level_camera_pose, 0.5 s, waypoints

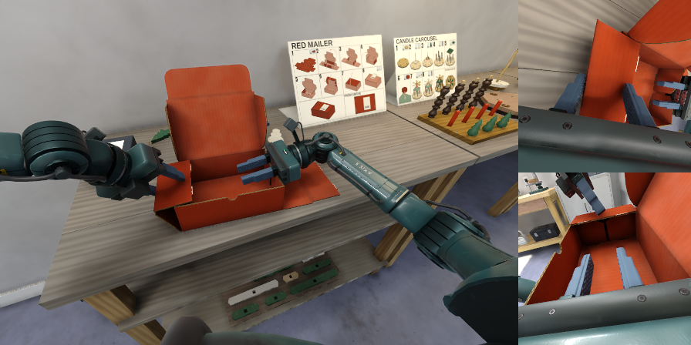R -35 340 404, -94 17 -29, -30 -2 95, 34. L -199 327 353, 31 78 54, 84 -49 22, 54. Base. Camera 408, 0 64 77, 100 0 0
R491585351406517471470498595034 L450582338531578554584451522054 B500500500

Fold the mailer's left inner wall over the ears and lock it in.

R491588350406514470470500595035 L457581340511586549593474524054
